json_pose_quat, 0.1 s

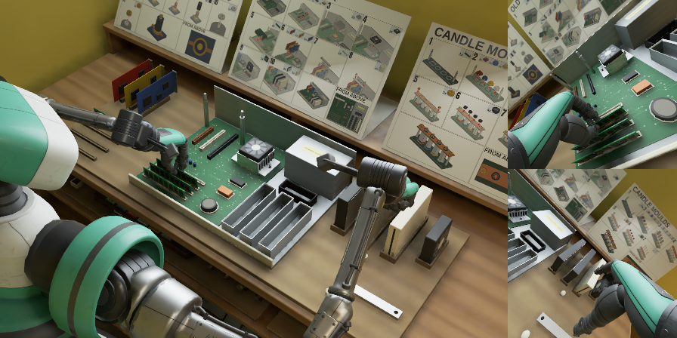R 457 -510 183, 1 -1 -100, 100 0 1, 72, tips 15 -12 123, 16 106 124, 6 44 75, -10 40 66, -21 39 60. L 495 -13 55, 5 -1 -100, -99 12 -5, 0, tips 14 -39 124, 25 -52 126, 6 -53 125, -10 -43 56, -22 -42 51. Base. Camera -352 -671 1026, 65 35 -68, 47 -88 0
{"right": {"position": [0.457, -0.510, 0.183], "rotation": [0.007, 0.707, 0.707, -0.001], "gripper": 0.072, "thumb": [0.015, -0.012, 0.123], "index": [0.016, 0.106, 0.124], "middle": [0.006, 0.044, 0.075], "ring": [-0.010, 0.040, 0.066], "little": [-0.021, 0.039, 0.060]}, "left": {"position": [0.495, -0.013, 0.055], "rotation": [0.015, -0.662, 0.749, -0.018], "gripper": 0.000, "thumb": [0.014, -0.039, 0.124], "index": [0.025, -0.052, 0.126], "middle": [0.006, -0.053, 0.125], "ring": [-0.010, -0.043, 0.056], "little": [-0.022, -0.042, 0.051]}, "base": [0.000, 0.000, 0.000]}

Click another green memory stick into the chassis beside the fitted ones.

{"right": {"position": [0.458, -0.510, 0.182], "index": [0.015, 0.106, 0.124]}, "left": {"position": [0.494, -0.012, 0.045], "rotation": [0.012, -0.662, 0.750, -0.011], "thumb": [0.018, -0.056, 0.118], "index": [0.022, -0.043, 0.122], "middle": [0.005, -0.045, 0.121], "little": [-0.021, -0.042, 0.051]}}
